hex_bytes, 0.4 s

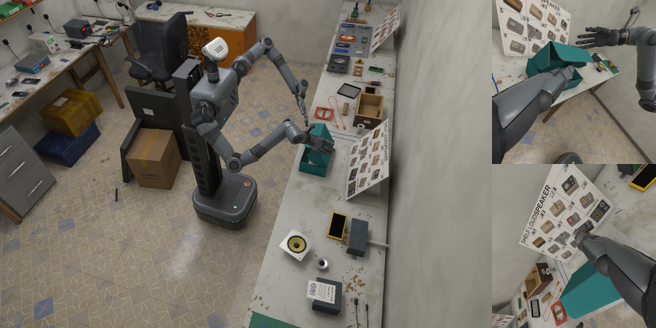R 357 1182 1207, 53 20 82, 53 68 -51, 28, tips 58 103 74, 33 143 97, 6 153 102, -22 144 97. L 222 1277 1473, -72 42 -56, -67 -18 72, 28, tips 58 -103 74, 33 -143 96, 6 -153 101, -22 -144 97. Base. Camera 2260, -4 76 65, 100 5 0

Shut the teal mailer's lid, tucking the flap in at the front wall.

89166AB067FE7779A2B6080080080080080080080080080080080080097B7719CA53064D81AB65800800800800800800800800800800800800800800800
